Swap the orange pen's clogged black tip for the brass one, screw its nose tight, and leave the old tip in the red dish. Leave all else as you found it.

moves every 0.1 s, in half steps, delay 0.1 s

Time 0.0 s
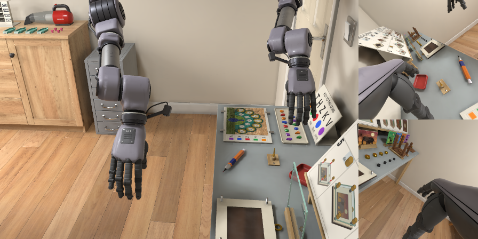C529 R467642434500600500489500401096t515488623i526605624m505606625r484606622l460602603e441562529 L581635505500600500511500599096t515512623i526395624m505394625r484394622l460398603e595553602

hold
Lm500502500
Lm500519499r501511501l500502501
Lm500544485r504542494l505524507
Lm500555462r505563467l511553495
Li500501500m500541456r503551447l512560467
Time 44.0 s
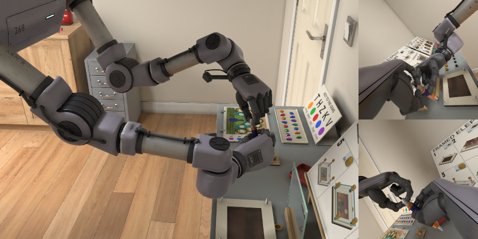C529 R543627458515526595595471493008t515534624i521558625m505557625r488543556l472540551e439593425 L543621461521592467453539579002t515466608i522443609m505455563r488458556l472460551e448605511

L501500499510536484500
L501500499519576471500t500501500i500499500m500500501
L500498497522592468500t500501500i500499500
L500498497522596468500t500502500i500497500
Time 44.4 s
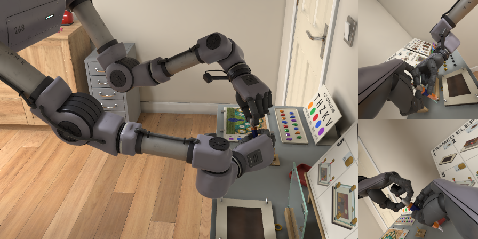C529 R544627458516526595595471493008t515534624i521558625m505557625r488543556l472540551e439593425 L543621461522592468491534594004t514468608i522441610m505456564r488459557l473461552e459600515

L497498497520596467500t500502500
L499498499520596467500
L499498499523598467500
L497498500525598465500i500499500m500500502r500500502l500500502
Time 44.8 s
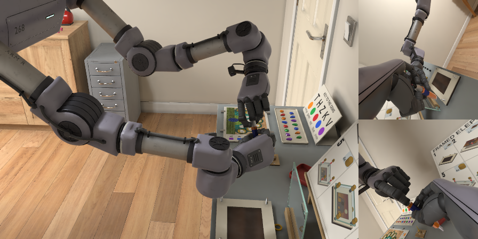C529 R544627458516526595595471493008t515534624i521558625m505557625r488543556l472540551e439593425 L543621460522592467562512577008t514470608i522438610m505456564r488459557l473461552e475584510

L494500500525598465500t501499500m500501506r500501505l500501504
L494500500523590470500t501497500i500502500m500500510r500501509l500501507
L496498499515558481500t501494500i500505500
L499498499506514497500r500500504
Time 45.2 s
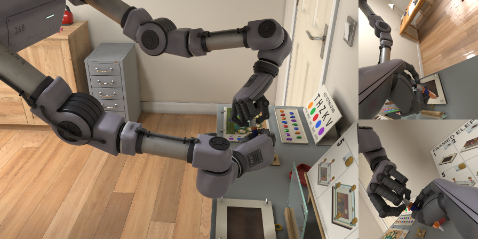C529 R544627458516526595595471493008t515534624i521558625m505557625r488543556l472540551e439593425 L542621460522592467597485521006t515469608i522439610m505457572r489460564l473462558e481568500

L501500501495462514500t500501500i500500499m500500501
L503500500484424526500t501499498i500501498m500500499r500500499l500500499
L501502501478406532500t501496497i500504497m500500497r500500497l500500497
L501502501477404536500t501494497i499506497
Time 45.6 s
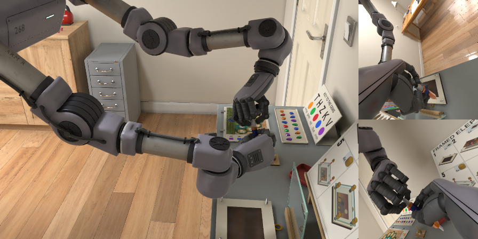C529 R544627458515526595595470493008t515534624i521558625m505557625r488543556l472540551e439593425 L543621460522592468585498553004t515467608i522441609m505456574r489460566l473462559e477579507

L501500501475404535500i500504498m500500497r500500497l500500498
L503500503475402535500t502494498i500505498m500500497r500500497l500500498
L500502503475402535500m500500497l500500498
L500500503475402535500m500500497r500500497l500500498
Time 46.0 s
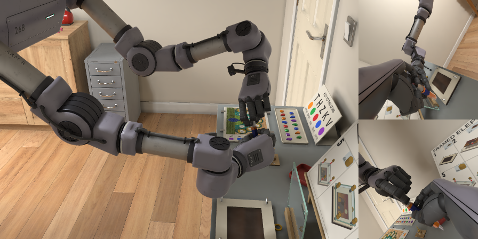C529 R544627458515526595595470493008t515534624i521558625m505557625r488543556l472540551e439593425 L543621461521593468516529594002t514466608i522443608m505456569r489460561l473462555e463597515

L500500503477400533500t502494498i500505498m500500497r500499497l500499498
L500500503478408532500t502495499i500504499r500500498
L499500501485442519500t501498499i500501499m500500501r500500501l500500501
L500500500496488502500t500501500i500500499m500500502
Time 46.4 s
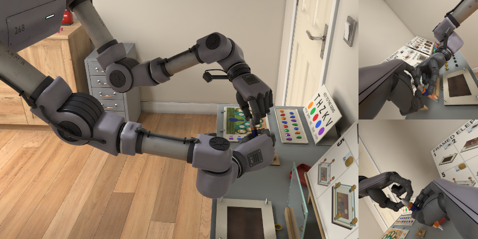C529 R543627458515526595595470493008t515534624i521558625m505557625r488543556l472540551e439593425 L543621461520592467456538581002t514466608i522443609m505456567r489460559l473461554e448605511

L501500499510536484500i500499499r500500502
L500500497518574473500t500501500i500499500
L500498497522592468500t500501500i500499500
L499498499522598466500t500502499i500498500
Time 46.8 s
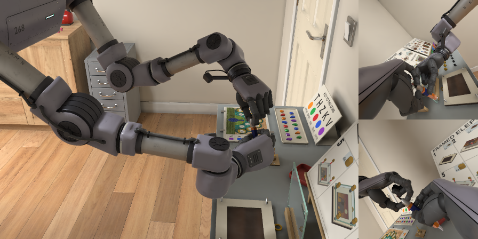C529 R544627458516526595595470493008t515534624i521558625m505557625r488543556l472540551e439593425 L543621461522592468490534593004t514468608i522441608m505456569r489460561l473462555e459600515

L497498497522598466500
L497498497522596468500
L497498497523598467500t501500500i500499500m500500502r500500502l500500501
L497498500523596467500
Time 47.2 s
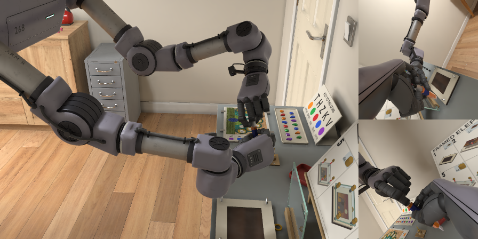C529 R544627458516526595595470493008t515534624i521558625m505557625r488543556l472540551e439593425 L543621460523592467570508571007t514470607i522440608m505456569r489460561l473462555e475584510

L496498499523596467500t501500501i500499501m500500503r500500503l500501502
L496498499523590470500t501498501i500500501m500500504r500500504l500501504
L497498500515556481500t501495501i500503501
L499500501506512497500i499504501
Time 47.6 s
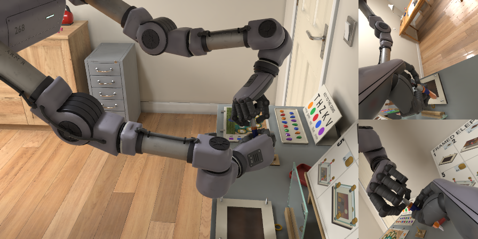C529 R544627458516526595595470493008t515534624i521558625m505557625r488543556l472540551e439593425 L542621460522592466597485520006t515469608i522439609m505456573r489460565l473463558e481567500

L500502503495462514500t500496500i500505500
L503500500484422526500t500499499i500501499
L503502500480406533500t501497497i500503497m500500498r500500498l500499498
L501502501477402536500t502494496i500504496m500500497r500500497l500500497
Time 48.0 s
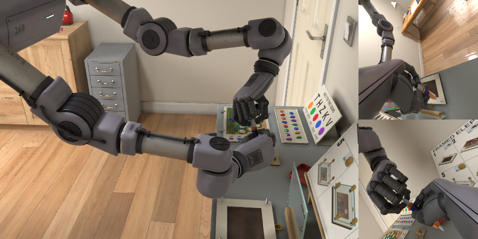C529 R544627458515526595595470493008t515534624i521558625m505557625r488543556l472540551e439593425 L543621460522592468585498553003t515467609i522442610m505456574r489460566l473463560e477579507

L503500500475404535500m500500497
L501500501475402535500t501494498i499505498m500500497r500500497l500500498
L501500501477402533500m500500497r500500497l500500498
L500500503477402533500m500500497l500500498
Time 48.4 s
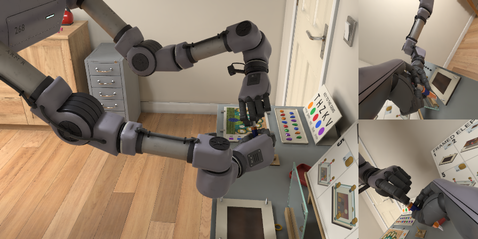C529 R544627458515526595595470493008t515534624i521558625m505557625r488543556l472540551e439593425 L543621461521593469524526593002t515466607i522442609m505456570r489460562l473463556e463597515

L500500503477404533500t502494498m500500497r500500497l500500498
L500500503478410529500t502495498i500504498
L500500500486442517500t501499499i500501499m500500501r500500501l500500501
L500500500496486502500t500501500i500499500
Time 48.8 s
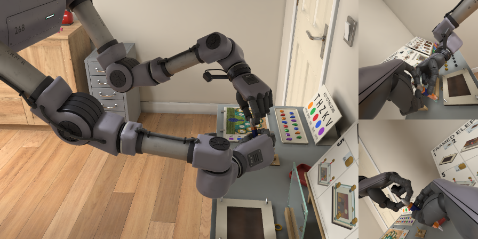C529 R543627458515526595595471493008t515534624i521558625m505557625r488543556l472540551e439593425 L543621461521592468456538581002t515466608i522442609m505456567r489460559l473462554e448605511

L503498500508536486500
L500498497518574473500t500501500i500499500
L500498497520594467500t500501500i500499500
L500498497520598467500t500502500i500498500
